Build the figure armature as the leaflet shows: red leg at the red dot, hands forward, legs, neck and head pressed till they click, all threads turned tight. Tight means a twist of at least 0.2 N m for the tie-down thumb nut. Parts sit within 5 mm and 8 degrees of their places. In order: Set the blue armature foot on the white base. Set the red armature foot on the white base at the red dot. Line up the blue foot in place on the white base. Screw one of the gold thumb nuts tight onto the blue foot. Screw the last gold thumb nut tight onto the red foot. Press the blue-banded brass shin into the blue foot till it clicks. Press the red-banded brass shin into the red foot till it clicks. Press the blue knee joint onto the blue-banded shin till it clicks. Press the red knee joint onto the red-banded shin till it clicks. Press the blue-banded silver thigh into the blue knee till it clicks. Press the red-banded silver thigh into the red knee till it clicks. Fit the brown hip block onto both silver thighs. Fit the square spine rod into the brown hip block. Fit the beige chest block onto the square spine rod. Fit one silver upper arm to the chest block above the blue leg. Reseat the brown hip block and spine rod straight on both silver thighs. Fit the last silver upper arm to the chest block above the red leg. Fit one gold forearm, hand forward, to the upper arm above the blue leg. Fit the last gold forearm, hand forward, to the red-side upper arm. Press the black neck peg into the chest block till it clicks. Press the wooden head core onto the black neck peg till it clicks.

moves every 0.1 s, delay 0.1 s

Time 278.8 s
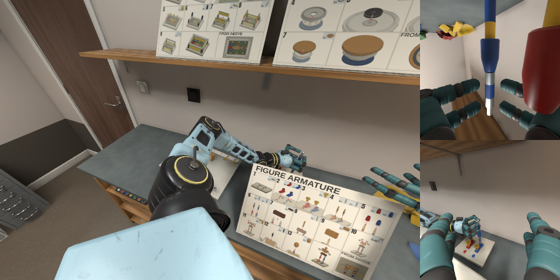C539 R626584312490508599599501510112t519434631i519566631m481566631r481434631e580582201 L609624369599501512488500599025t519521609i519479609m481479609r481521609e493577352 E572538

L481498496
L477498495
L477497496
L481498497
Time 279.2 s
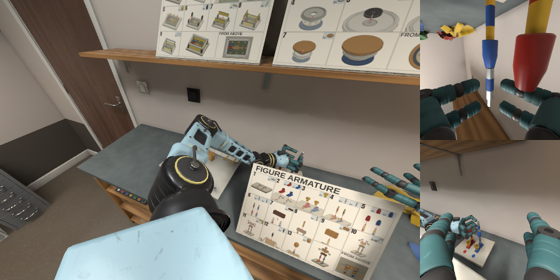C539 R626584312490508599599501510112t519434631i519566631m481566631r481434631e580582201 L603624368599501513487500599025t519521609i519479609m481479609r481521609e488576353 E572538

L488499497
hold
L498499498
hold
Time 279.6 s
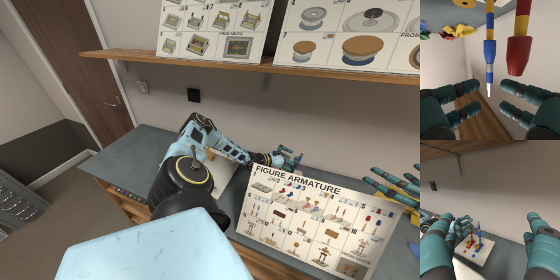C539 R626584312490508599599501510112t519434631i519566631m481566631r481434631e580582201 L599624368599501513487500599025t519521609i519479609m481479609r481521609e485574353 E572538

hold
Lt500502503i500498503m500498503r500502503
Lt500511513i500489513m500489513r500511513
Lt500526520i500472521m500472521r500527521
Lt500539518i500462519m500461519r500538519
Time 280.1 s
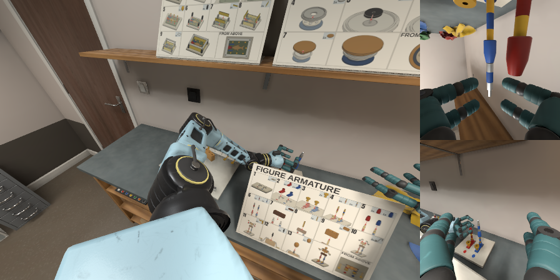C539 R626584312490508599599501510112t519434631i519566631m481566631r481434631e580582201 L599624368599501512488500599036t519527617i519474616m481474616r481526616e485574353 E572538

Lt500534509i500466511m500465511r500534511
Li500480504m500480504r500520504
Lt500508500i500489500m500489500r500511500
hold
